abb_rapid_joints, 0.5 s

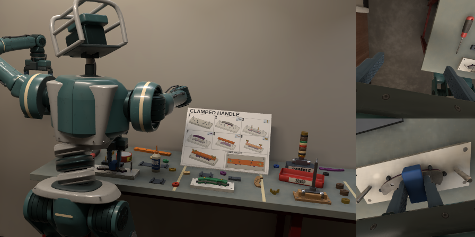R joints 91 10 -112 124 -102 71 -66, 256 -5 849, 1 0 -100, 4 -100 0, 30. L joints -3 120 17 99 121 -97 16, 367 429 1156, 0 0 -100, 0 -100 0, 110. Torso joints 383. Base. Camera -1151 -572 1388, 96 20 -21, 21 -98 5
T_ROB_R: MoveAbsJ [91.4,10.5,-112.4,124.4,-102.4,71.5,-66.3], vmax, fine, tool0;
T_ROB_R: g_MoveTo 29.7;
T_ROB_L: MoveAbsJ [-3.2,119.6,17.1,98.5,121.5,-97.2,16.0], vmax, fine, tool0;
T_ROB_L: g_MoveTo 110.0;
Set_torso [383.1];
Set_base [0.0,0.0,0.0];

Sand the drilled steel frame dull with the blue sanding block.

T_ROB_R: MoveAbsJ [92.0,18.7,-115.4,130.4,-105.8,70.0,-68.0], vmax, fine, tool0;
T_ROB_R: g_MoveTo 21.0;
T_ROB_L: MoveAbsJ [-3.4,119.7,17.2,98.3,121.5,-97.2,15.9], vmax, fine, tool0;
Set_base [0.0,0.3,0.0];
